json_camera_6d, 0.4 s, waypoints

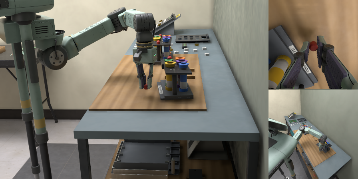R 48 -23 1481, 5 95 31, -90 -9 42, 16. Base. Camera 502, -5 -95 -31
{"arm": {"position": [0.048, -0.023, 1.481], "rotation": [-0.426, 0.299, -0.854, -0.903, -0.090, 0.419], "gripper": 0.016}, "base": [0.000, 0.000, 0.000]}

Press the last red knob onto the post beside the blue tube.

{"arm": {"position": [0.113, -0.119, 1.422], "rotation": [-0.427, 0.299, -0.853, -0.903, -0.090, 0.420], "gripper": 0.000}, "base": [0.000, 0.000, 0.000]}
